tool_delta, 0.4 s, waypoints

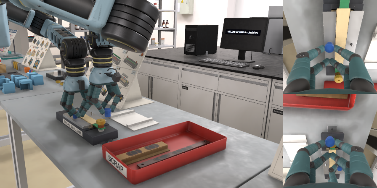R -118 272 816, 0 100 0, -79 0 -62, 18, tips 18 -16 130, 19 17 131, -19 7 127, -19 -6 127. L -218 311 877, 0 100 1, 79 0 61, 17, tips 19 15 132, 19 -18 132, -19 -7 128, -19 6 128. Base. Camera 1232, 0 27 96, 100 0 0

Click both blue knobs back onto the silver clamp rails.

R500501499500499500485t500510496i500483493m500495498r500505498 L500500506500500500484t500471483i499543470m500529479r500471478 B500500501
